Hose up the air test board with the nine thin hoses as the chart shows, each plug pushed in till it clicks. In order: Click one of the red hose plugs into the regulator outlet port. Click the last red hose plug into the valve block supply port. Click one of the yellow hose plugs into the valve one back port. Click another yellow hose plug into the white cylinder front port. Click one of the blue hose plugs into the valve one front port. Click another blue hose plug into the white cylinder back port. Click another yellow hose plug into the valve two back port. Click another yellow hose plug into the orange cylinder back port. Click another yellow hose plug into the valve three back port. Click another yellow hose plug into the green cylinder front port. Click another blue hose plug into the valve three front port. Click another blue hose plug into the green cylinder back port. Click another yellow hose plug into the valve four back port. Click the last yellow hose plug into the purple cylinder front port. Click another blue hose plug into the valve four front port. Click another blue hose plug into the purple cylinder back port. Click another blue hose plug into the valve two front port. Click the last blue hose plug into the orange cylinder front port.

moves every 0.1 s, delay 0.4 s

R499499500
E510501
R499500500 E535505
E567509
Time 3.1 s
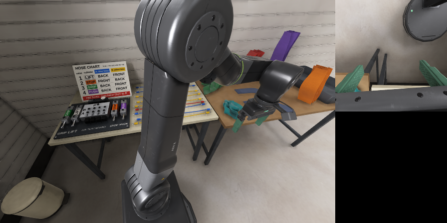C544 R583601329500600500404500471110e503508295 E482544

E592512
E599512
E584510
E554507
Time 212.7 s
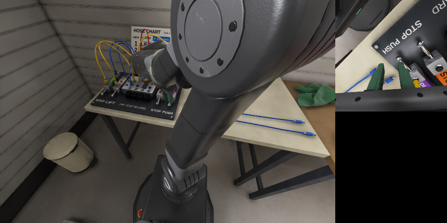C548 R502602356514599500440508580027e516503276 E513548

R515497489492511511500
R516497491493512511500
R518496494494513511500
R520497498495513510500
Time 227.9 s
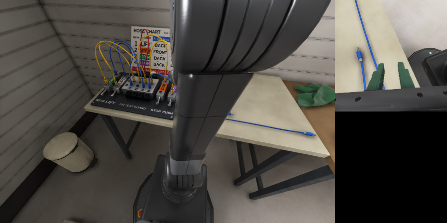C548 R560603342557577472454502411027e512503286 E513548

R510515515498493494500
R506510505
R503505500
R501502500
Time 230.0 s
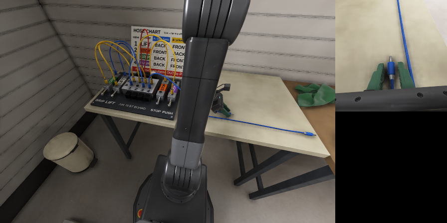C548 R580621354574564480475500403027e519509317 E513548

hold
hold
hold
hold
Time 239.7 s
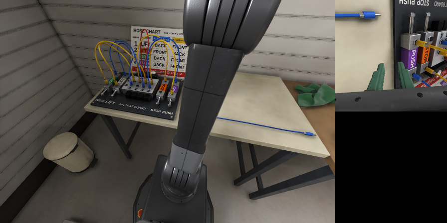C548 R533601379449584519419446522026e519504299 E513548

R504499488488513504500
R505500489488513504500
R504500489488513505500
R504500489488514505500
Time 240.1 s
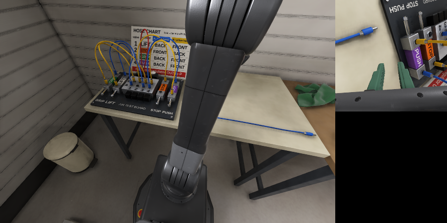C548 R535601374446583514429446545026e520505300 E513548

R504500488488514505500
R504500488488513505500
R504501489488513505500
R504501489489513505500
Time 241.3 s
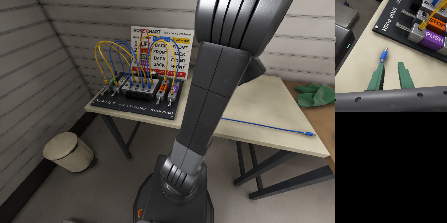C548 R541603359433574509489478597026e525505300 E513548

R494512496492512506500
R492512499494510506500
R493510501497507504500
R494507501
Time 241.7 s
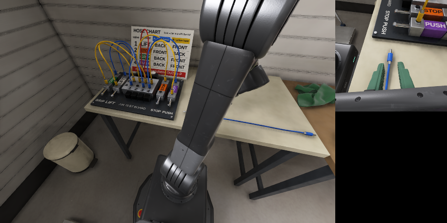C548 R540606355428569513510491599026e526505300 E513548

R496504500499501500500
hold
hold
hold
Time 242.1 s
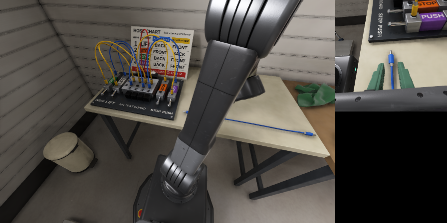C548 R537610354426564518523500597026e529506302 E513548

R493504501
R486509503
R481512504
R481513504
R486513502
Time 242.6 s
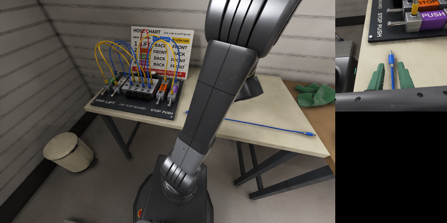C548 R536611355426564518524501597026e529506303 E513548

R493511501
R496509501
R497507500500499500500
R499504500
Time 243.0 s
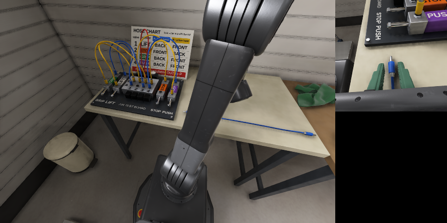C548 R528618356426564518524501597026e529507306 E513548

R500501500
hold
R500499499501500500475
hold
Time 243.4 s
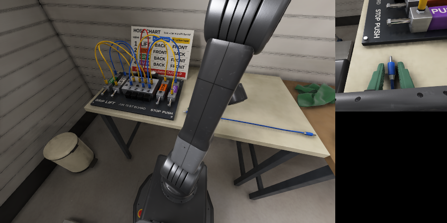C548 R527621357425564517523501597026e530507308 E513548

R499500500
hold
hold
hold
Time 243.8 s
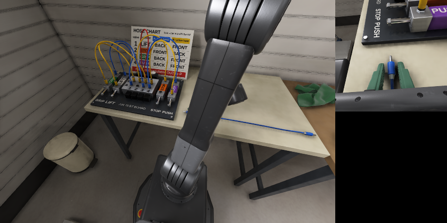C548 R527621357425564518523500597026e530507308 E513548

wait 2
R500494499
R498487499499499499500
R491478495499495498500
R483471491500491498500
R471471486500488496500
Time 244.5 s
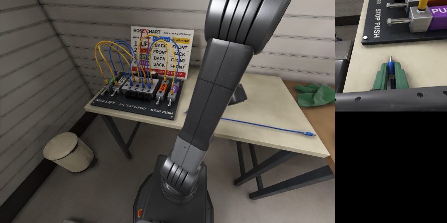C548 R527621357425564517523500597014e530507307 E513548

R460476483499485495500
R454482484499483494500
R452488486500483493500
R451492488501484492500
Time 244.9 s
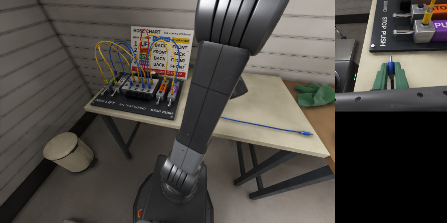C548 R522610354426567510514500599014e519504296 E513548

R452494489501485492500
R454497490502485491500
R455499493503486490500
R456499494504487489500
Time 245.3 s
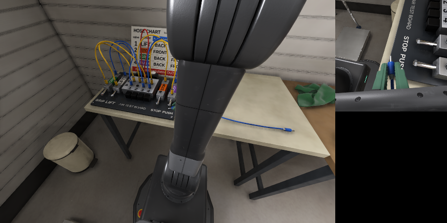C548 R504604348433574493491501600014e513503285 E513548

R458500495505487489500
R460501497506488489500
R461502499506488488500
R463501499507489488500
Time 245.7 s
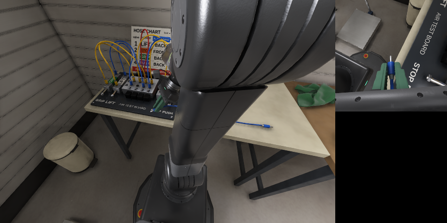C548 R481602344450584481466501594014e514503275 E513548

R464501501508489489500
R466500503508489489500
R468499506509489489500
R472497512510489489500
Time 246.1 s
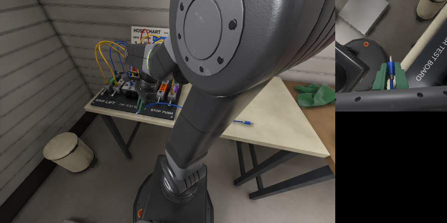C548 R463603343471594481449502586014e515503280 E513548

R478494518510489490500
R489492526510489490500
R499490531511489490500
R505490533512490491500
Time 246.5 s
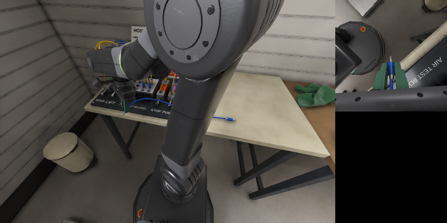C548 R450602344489599489437501578014e509503286 E513548

R509491533512489491500
R511492533512489492500
R512492533513489492500
R512493533514489493500
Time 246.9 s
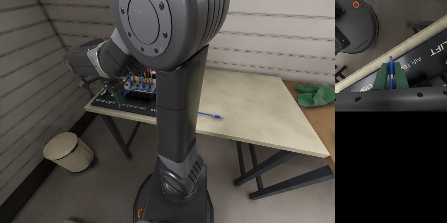C548 R445599355505600504425501566014e500504291 E513548

R511494534514489494500
R510496534514489494500
R510498534514489494500
R510501536514489495500
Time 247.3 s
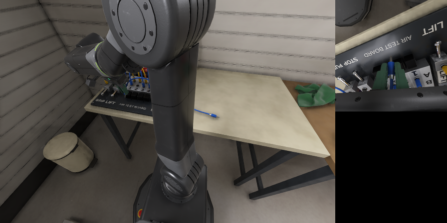C548 R449595371517595526414501551014e498505294 E513548

R509505536513489496500
R507509529511491497500
R505511520508494498500
R504511510504497499500
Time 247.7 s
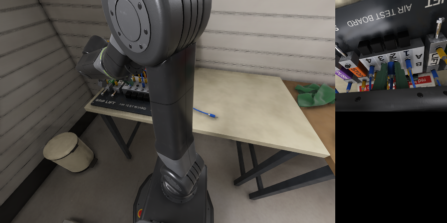C548 R453594387519586548407500536014e496505296 E513548

R503509503
hold
R501501499
hold
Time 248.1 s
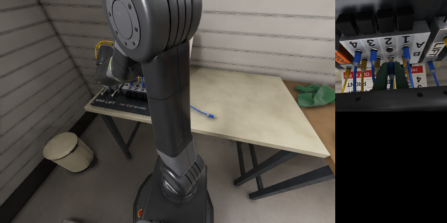C548 R456598398516577561403501524014e494506301 E513548

R501500499
hold
hold
hold
hold
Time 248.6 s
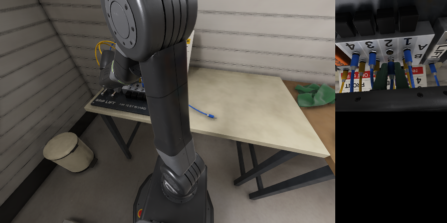C548 R456600398516577562403500524014e494506301 E513548

hold
R502501499501500500500
R503503499
R502504500
R501505500
R501505500
R501505500
R501505500
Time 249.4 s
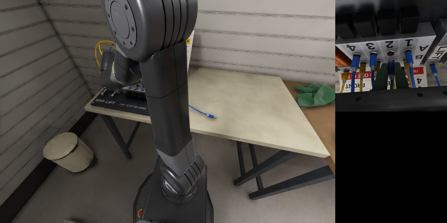C548 R456601398516577562403500524014e494506301 E513548

R502506500
R502508500
R502508500499500500500
R502508501
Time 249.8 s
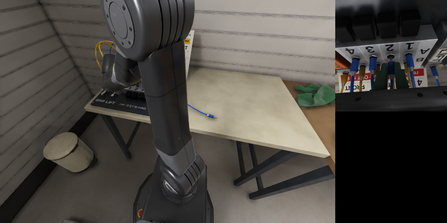C548 R456603399516576563403500524014e493507302 E513548

R502510501498500500500
R502511501
R502513501
R502512500
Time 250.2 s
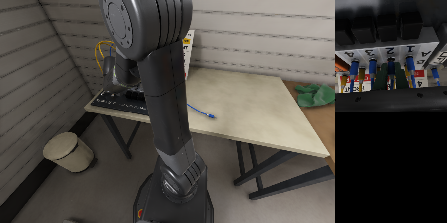C548 R456604399515576563403500524014e492507303 E513548

R502514500
R501500501499500500500
R501500501498500500500
hold
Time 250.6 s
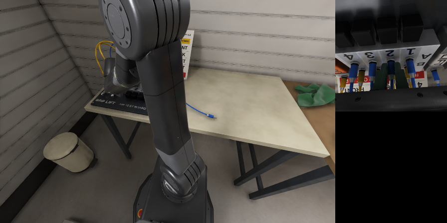C548 R456606399515576563403500524014e491507304 E513548

hold
hold
hold
R502501500499500500513
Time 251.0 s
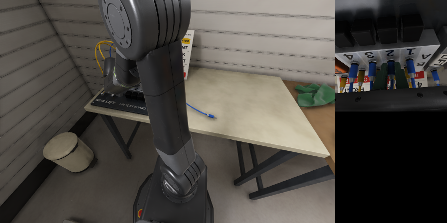C548 R456606398515577562403500524014e492507303 E513548

R502500499
hold
hold
hold
hold
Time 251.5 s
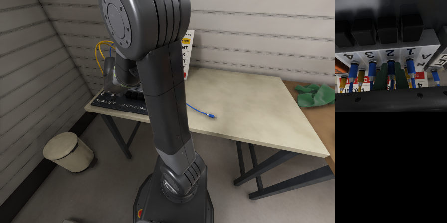C548 R456606398515577562403500523014e492507303 E513548

R500497496
R498494491
R496491482498499500500
R496490474494497499500
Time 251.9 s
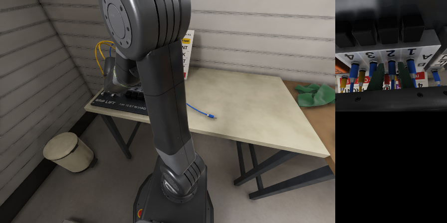C548 R457606398515577562403500524027e492507303 E513548

R498490470490495497500
R502492469487493496500
R507493471485492495500
R513492474485491493500
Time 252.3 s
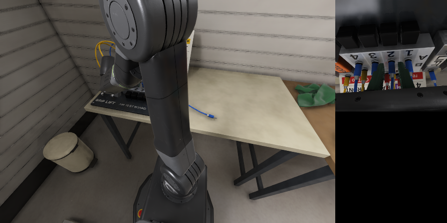C548 R455603391515579559402502522027e495505298 E513548

R517492476485491493500
R520494477485491492500
R521496478486490492500
R521496478487490492500
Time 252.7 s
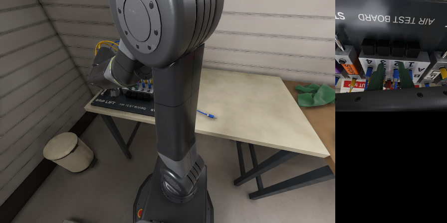C548 R457599378515589543401513508027e501504292 E513548

R523497478487491491500
R523498479487491490500
R524499479487490490500
R524499479488489491500
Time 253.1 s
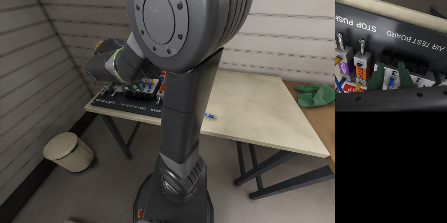C548 R466597368520594527404524489027e506503288 E513548

R525499480488490491500
R526500480488490491500
R527501481488489491500
R528501482488489491500
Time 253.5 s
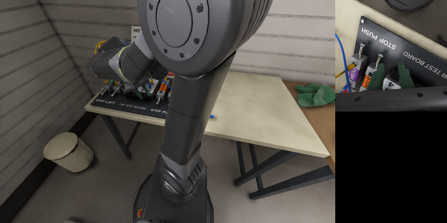C548 R476596359531594513411533469027e510503285 E513548

R529501483488490491500
R531501483488489491500
R533502484487489492500
R534502486487489492500
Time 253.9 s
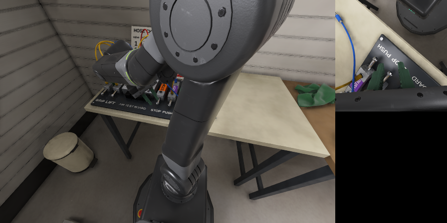C548 R488597350542591502422537449027e512503283 E513548

R536503488488489492500
R539503491488489493500
R541504495487489493500
R542505499487489494500
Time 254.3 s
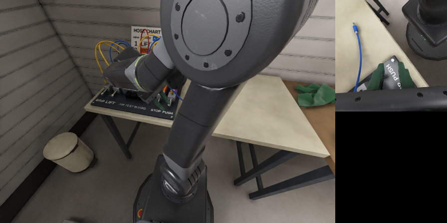C548 R500597344552585493435534432027e514503281 E513548

R544507505487489494500
R544508511487488494500
R543511518487488494500
R541514523488489495500
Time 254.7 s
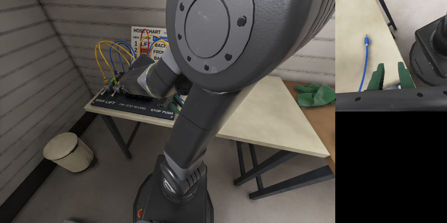C548 R520599340563577486453523414027e515503279 E513548

R536517522489490495500
R529519518492491496500
R519516510496494497500
R510510504
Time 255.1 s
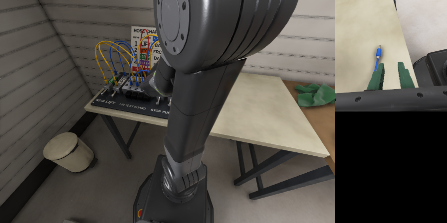C548 R537603346570570483468509406027e511503286 E513548

R503505501500499500500
hold
hold
hold
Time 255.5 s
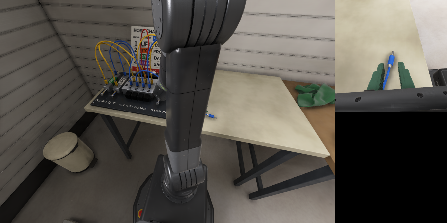C548 R548611352575564483479500402027e508505301 E513548

hold
hold
R500500500
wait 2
R506504499
R514509497
R518512495
R518513494
R513513497
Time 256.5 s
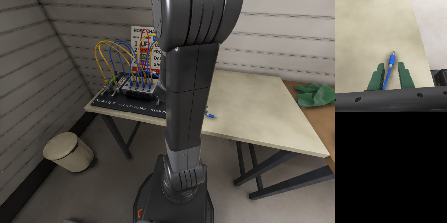C548 R548611352575564484479500402027e508505303 E513548

R507511498
R503509499
R502507499
hold
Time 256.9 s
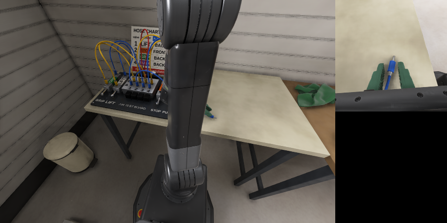C548 R555616350575565483479499402027e509505306 E513548

hold
R500500500500500500474
hold
hold
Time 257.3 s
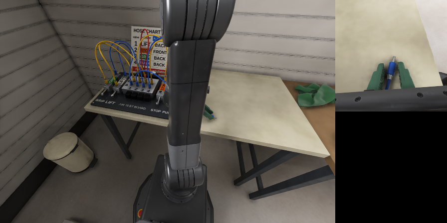C548 R557621349575564483479499402027e509507310 E513548

hold
hold
hold
hold
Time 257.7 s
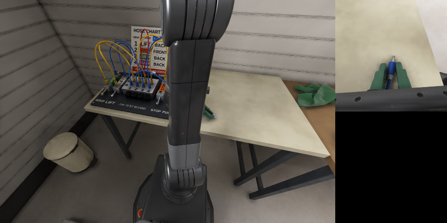C548 R557621349575564483479499402014e509507311 E513548

hold
hold
hold
hold
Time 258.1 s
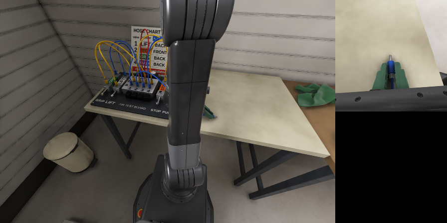C548 R557621350575564483479499402014e509507311 E513548

R500494499
R498486498501501500500
R492477495504502501500
R483472492507503503500
R471472488510506504500
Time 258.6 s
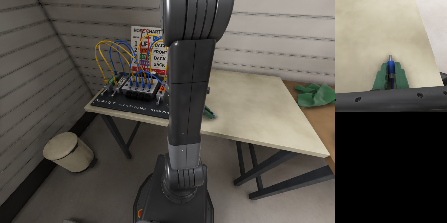C548 R557620349575564483479499402014e509506309 E513548

R461477487512508505500
R455484489512510506500
R454489493512512506500
R456493499511514506500
